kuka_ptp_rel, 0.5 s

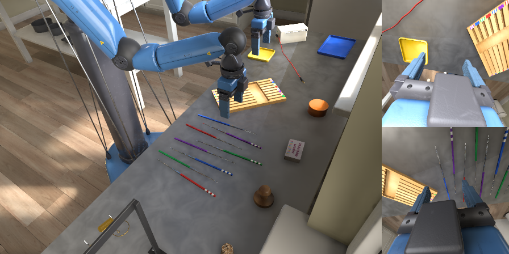R joints -23 24 80 0 -105 23, 541 -19 101, 0 0 -100, 1 -100 0, 79. L joints 20 10 104 0 -112 -19, 468 355 115, 4 2 -100, 2 -100 -2, 94. Torso joints 732. Camera 877 -632 683, -47 55 -69, 82 57 -10

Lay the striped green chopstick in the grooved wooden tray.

R: PTP_REL {A1 10.99, A2 6.72, A3 -7.60, A4 -0.11, A5 1.03, A6 -14.52}
R: GRIP(32.2)
L: PTP_REL {A1 6.27, A2 -10.59, A3 26.46, A4 0.19, A5 -0.68, A6 -0.05}
